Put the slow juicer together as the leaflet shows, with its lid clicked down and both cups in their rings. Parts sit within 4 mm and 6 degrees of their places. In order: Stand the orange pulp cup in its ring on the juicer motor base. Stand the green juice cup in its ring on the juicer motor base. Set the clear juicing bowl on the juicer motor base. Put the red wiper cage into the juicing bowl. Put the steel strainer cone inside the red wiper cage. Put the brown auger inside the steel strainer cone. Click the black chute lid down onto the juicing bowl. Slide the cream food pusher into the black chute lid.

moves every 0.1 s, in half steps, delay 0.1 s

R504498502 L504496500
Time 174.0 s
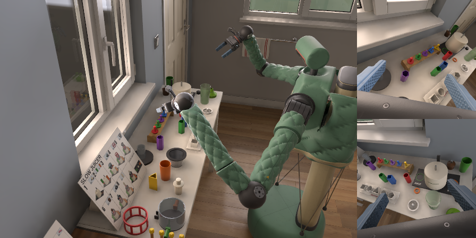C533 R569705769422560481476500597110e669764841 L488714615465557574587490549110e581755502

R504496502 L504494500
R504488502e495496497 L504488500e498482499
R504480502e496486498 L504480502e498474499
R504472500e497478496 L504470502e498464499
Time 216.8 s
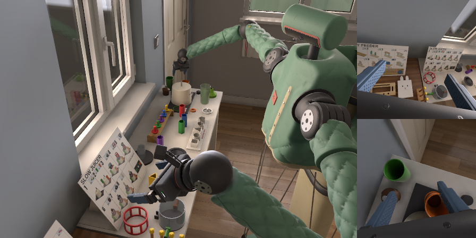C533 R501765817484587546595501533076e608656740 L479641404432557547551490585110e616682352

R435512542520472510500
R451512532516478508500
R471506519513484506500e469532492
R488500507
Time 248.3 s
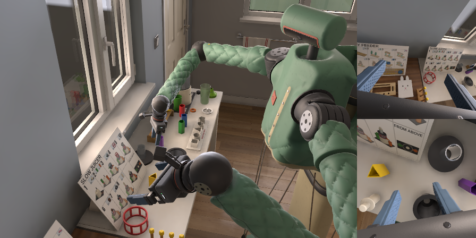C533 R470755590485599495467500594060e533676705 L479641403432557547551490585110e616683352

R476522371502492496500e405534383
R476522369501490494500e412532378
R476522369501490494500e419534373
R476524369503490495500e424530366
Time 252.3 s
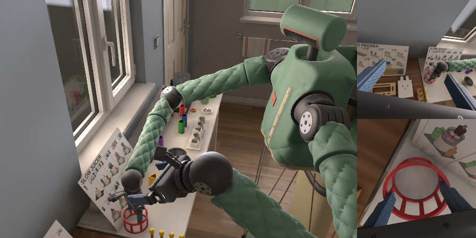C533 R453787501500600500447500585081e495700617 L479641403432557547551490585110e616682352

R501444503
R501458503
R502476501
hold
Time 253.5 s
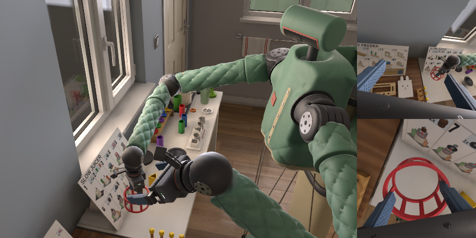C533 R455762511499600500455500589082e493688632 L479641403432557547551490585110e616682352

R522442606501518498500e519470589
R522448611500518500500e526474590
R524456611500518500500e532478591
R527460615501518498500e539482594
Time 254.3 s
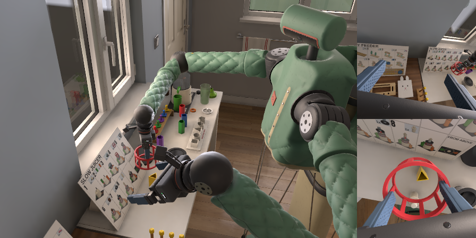C533 R464742557499600500480500598082e508676676 L479641403432556547551490585110e616683352

R524476616501518498500e560482582
R524478616500518500500e566480580
R526478617500518500500
R527480619501518498500
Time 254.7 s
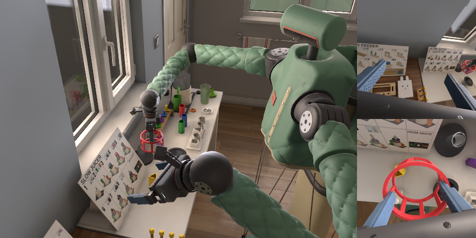C533 R468737582499600500494500600082e523672696 L479641403432557547551490585110e616683353

R527482619501518498500
R525482619500518500500
R526484617500518500500
R527486619500518500500e587476559
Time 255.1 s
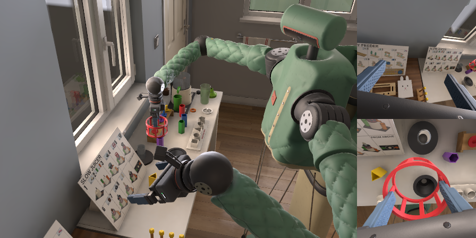C533 R473733607500600500507500600082e541668714 L479641403432556547551490585110e616683353

R525486619500518500500e584474551
R526486621500520500500
R526490617501518498500
R526490617501518498500
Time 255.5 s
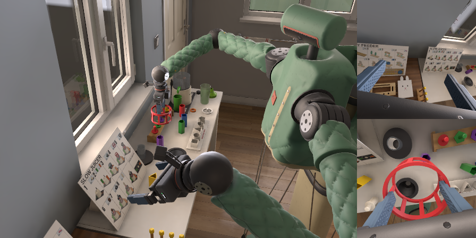C533 R479730632500600500521500598082e563662727 L479641403432556547551490585110e616683353

R526490617500518500500
R525492619500518500500
R525492619500518500500
R526492617502518501500
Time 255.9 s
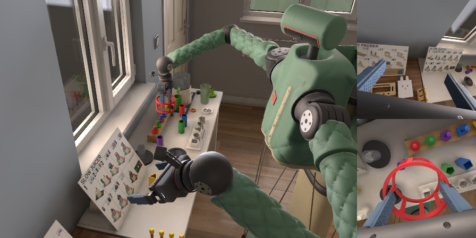C533 R484729658500600500534500594082e583658735 L479641403432557547551490585110e616683353

R526492617502518501500
R526494617500518500500
R527496619500518500500
R527496619500518500500
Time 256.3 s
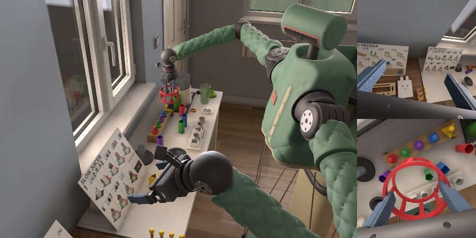C533 R488728683500600500546500589082e601654739 L479641403432557547551490585110e616683352

R527496619500518500500
R526496617500518500500
R526498617502518501500
R525498619502518501500e533498500 Le499488497
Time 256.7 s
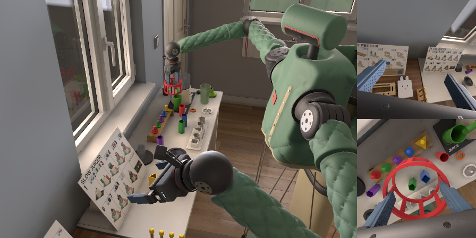C533 R493728708500600499558501582082e614650740 L479641404432557547551490585110e616683352

R527498619500518500500
R526498617500518500500
R529502620503520499500
R525502614502518501500
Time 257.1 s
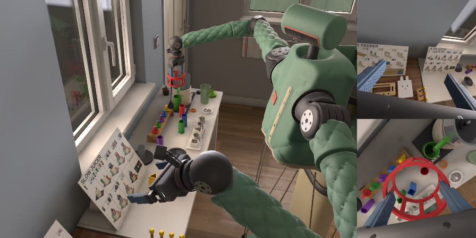C533 R498728734500600499569501573082e623648740 L479641404432557547551490585110e616682352

R525502614500518500500
R525504614500518500500
R525508614502518501500e495508502
R525512610502518501500
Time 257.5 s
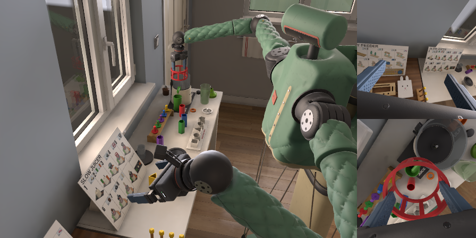C533 R503729759500600499578501563082e625647740 L479641404432557547551490585110e616682352

R521510590502514501500
R515508561503510499500
R509502528
R504498506
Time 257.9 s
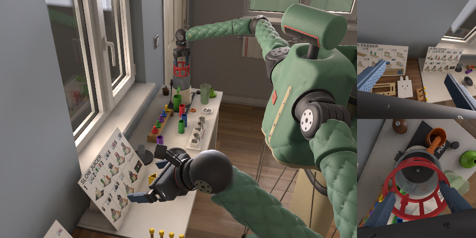C533 R507733779500600499584500554082e624648740 L479641404432557547551490585110e616682352

hold
hold
hold
R503496499
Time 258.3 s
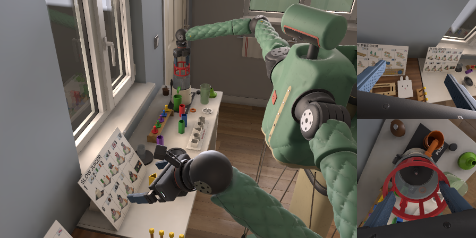C533 R507733780500600500584500554082e624648740 L479641404432557547551490585110e616682352

R504496497
hold
R502494496
hold
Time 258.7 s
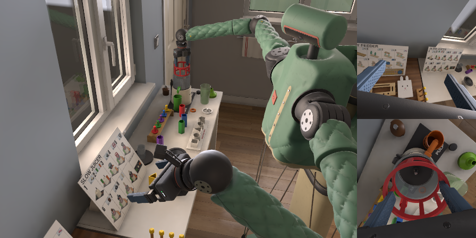C533 R508733780500600500584500554082e624648740 L479641404432557547551490585110e616682352

hold
hold
R504506497
R503518499
R501530498
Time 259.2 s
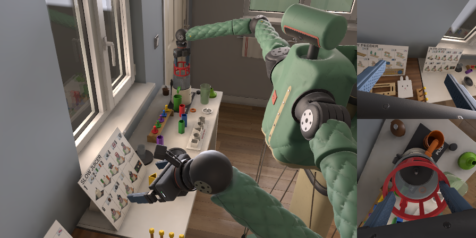C533 R508733780500600500584500554082e624648740 L479641404432557547551490585110e616682352

R501536498
R502540496
R504542497
R504544497499500502500
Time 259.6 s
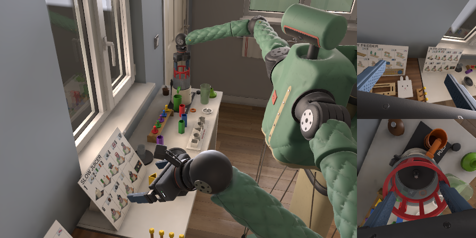C533 R507742780500600500584500554082e622649741 L479641404432557547551490585110e616682352

R503544499
R503542499
R501536498
R502530496
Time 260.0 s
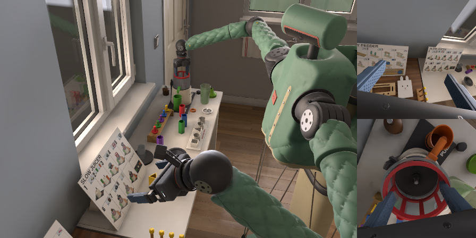C533 R507752780500600499584500554082e618650740 L479641404432557547551490585110e616682352

R502520496
R503508499
R503498499
hold
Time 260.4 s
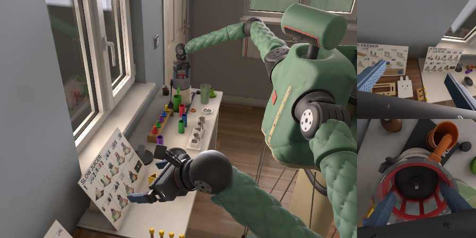C533 R507757780500600500584500554081e616651740 L479641404432557547551490585110e616682352

hold
R503498499500500500490
R503498499500500500490
R501498498500500500490
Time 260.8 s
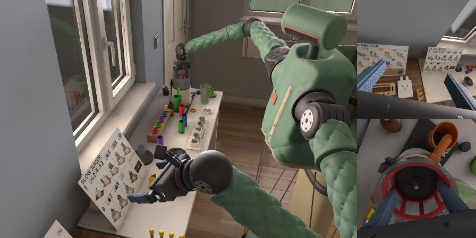C533 R507758780500600500584500554071e616651740 L479641404432557547551490585110e616682352

R501494498500500500492
hold
hold
R502492496
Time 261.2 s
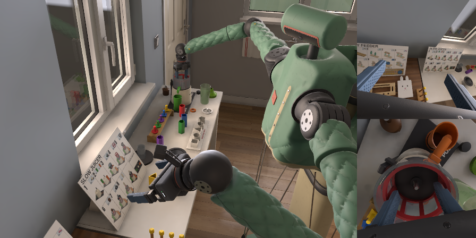C533 R507757780501600500584500554063e616651740 L479641404432557547551490585110e616682352

R502470496
R503446495
R502436477500498500500
R499442451499494502477e521496501
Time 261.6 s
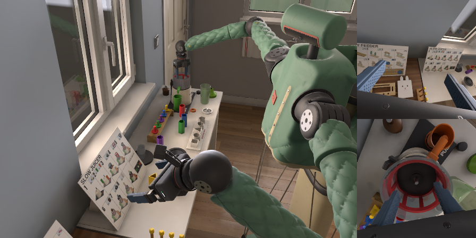C533 R507750779500600500584500554063e618650741 L478641404432557547551490585110e616682352

R498460421500488500500e520498501
R497478396500484500500e515500501
R494492388500484500500
R495496386500482500500
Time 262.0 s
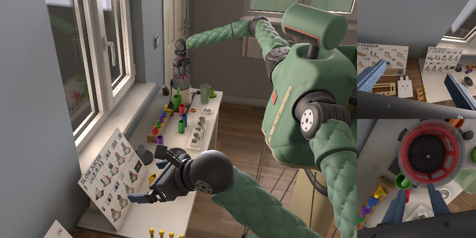C533 R506744761500600500579500562040e624648740 L479641404432557547551490585110e616682352

R495496385498482499500
R495498385498482499500
R495502386500484500500
R495502386499484502500
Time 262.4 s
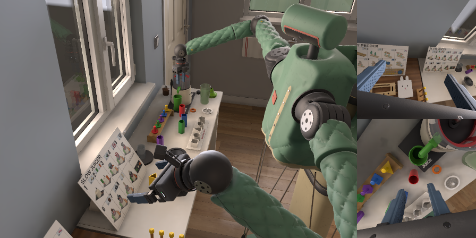C533 R505744737500600500570500571040e625648740 L479641404432557547551490585110e616682352

R496504387497484501500
R496506387498482499500
R494508388500482500500
R494510388500484500500
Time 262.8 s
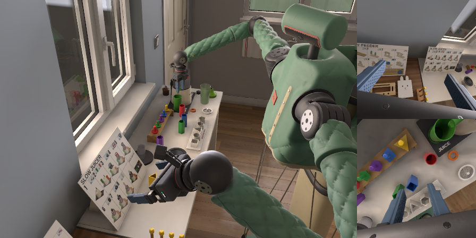C533 R504745713500600500560500580040e621648741 L479641404432557547551490585110e616682352

R496512387500484500500
R495512389500482500500
R495514389498482499500
R495518389498484499500
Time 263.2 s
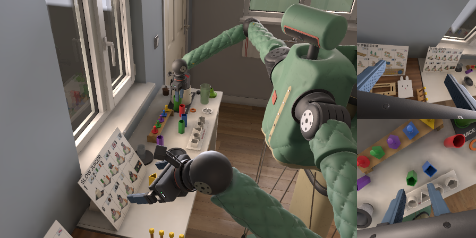C533 R503749689500600501550500587040e612652740 L479641404432557547551490585110e616682352

R495518391499484502500
R495520389499482502500e421530489
R495522389500482500500e414528485
R493522390500482500500
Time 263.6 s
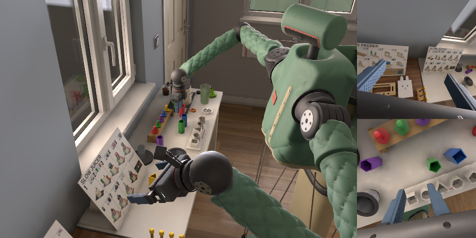C533 R502753665500600500539500592040e599658739 L479641403432557547551490585110e616682352

R495526389498484499500
R496528394498484499500
R497530396500484500500
R497532394499482502500e404540460
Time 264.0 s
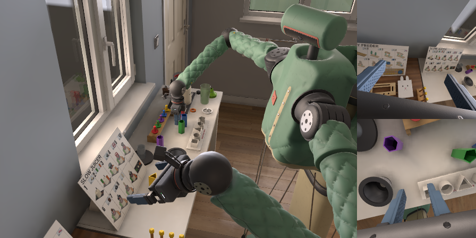C533 R500759642500600500527500596040e581665734 L478641403432557547551490585110e616682352

R497538394499482502500
R496542398500482500500
R496552403500484500500
R496556412499484502500e416550444
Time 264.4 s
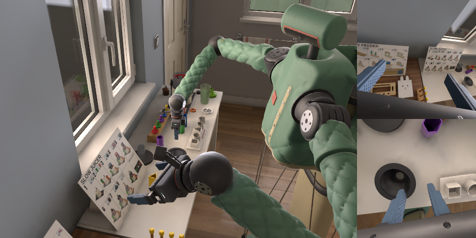C533 R499768619500600501514499599040e562674725 L479641403432557547551490585110e616683352

R498554435499486502500
R499544460498490499500
R502526483498494499500
hold
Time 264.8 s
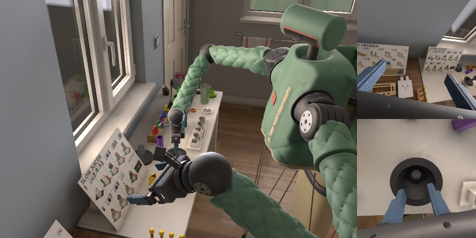C533 R498779606500600500505500600040e549683716 L478641403432557547551490585110e616683352

R504498502
hold
hold
hold
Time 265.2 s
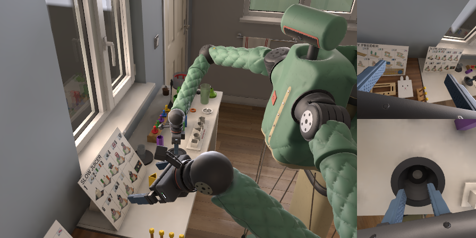C533 R499780606500600500504500600040e548684715 L479641403432557547551490585110e616683352

R500500504
hold
hold
hold
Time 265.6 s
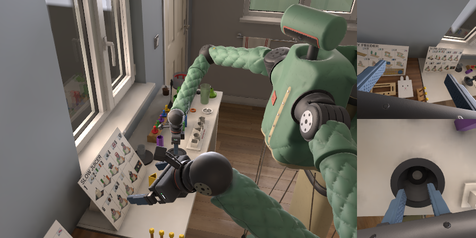C533 R498780606500600500504500600040e548684715 L479641403432557547551490585110e616683352

hold
R503516504500500500508
R502534505
R503540504
R501536503
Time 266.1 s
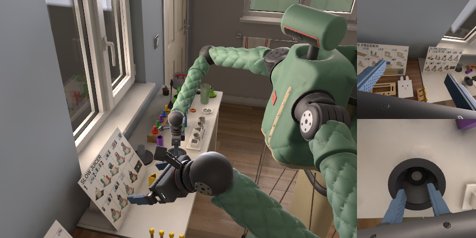C533 R499784607500600500504500600044e548685714 L479641403432557547551490585110e616683352

R501526503
R501514503500500500516
hold
R502496501
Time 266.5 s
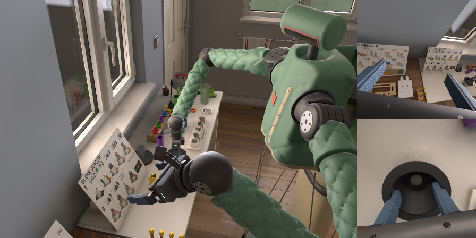C533 R498790607501600500504500600059e548688713 L479641403432557547551490585110e616683352

R502494501
R501494503
hold
R502494501
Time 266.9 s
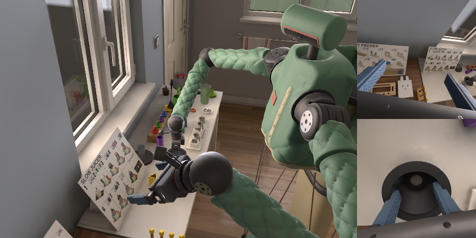C533 R498789607501600500504500600060e548688713 L479641403432557547551490585110e616683352

R502482501e492490498
R502466501e493484501
R502450501e497480505
R504440502e499478506
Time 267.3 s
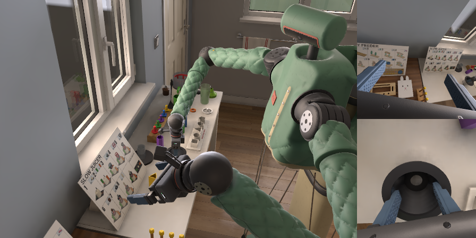C533 R498786607500600500505500600060e548686714 L479641403432557547551490585110e616683352

R503446504
R504460502
R501478503
hold
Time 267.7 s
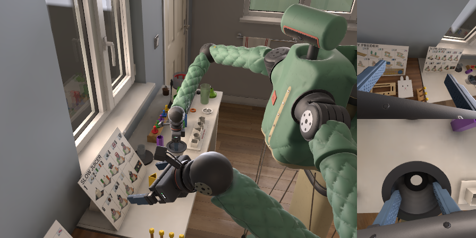C533 R499775607500600500504500600060e549681716 L479641403432557547551490585110e616683352

hold
hold
R505472513499504502500
R506444529499510502500
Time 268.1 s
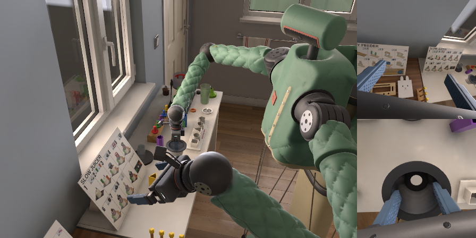C533 R498775607500600500504500600060e549681716 L479641403432557547551490585110e616683352

R507426554500514500500
R508426577500516500500
R507432592500516500500e568446544
R508440599500516500500
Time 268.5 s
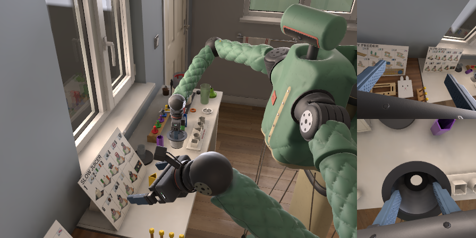C533 R499761617500600500514500599060e560673724 L479641403432557547551490585110e616683353

R507446605500518500500
R508456604501518498500
R506460607501516498500
R508462608500516500500
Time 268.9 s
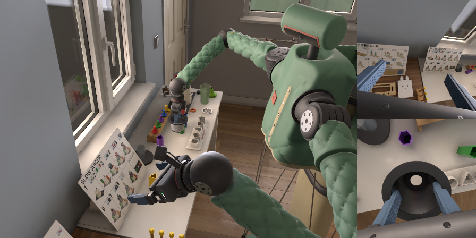C533 R500750639500600500526500596060e579663733 L479641403432557547551490585110e616683353

R509466611500518500500
R511468612500518500500
R510470609500516500500
R508470613502516501500
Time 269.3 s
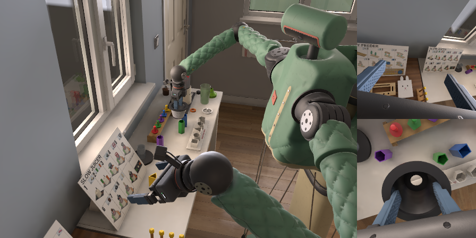C533 R501743662500600500538500592060e598656738 L479641403432557547551490585110e616683352

R508474613502516501500
R508476613500518500500
R508476613500518500500
R509478611500516500500e541492502
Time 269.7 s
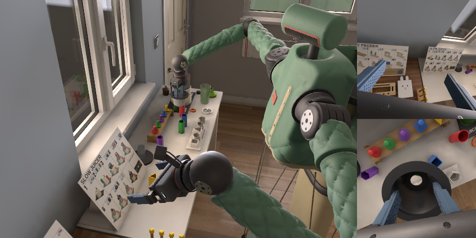C533 R503737686500600500550500587060e613651740 L479641403432557547551490585110e616682352

R510478613502516501500e537494502
R509480611502518501500e529498500
R510482613500518500500
R511486612500516500500
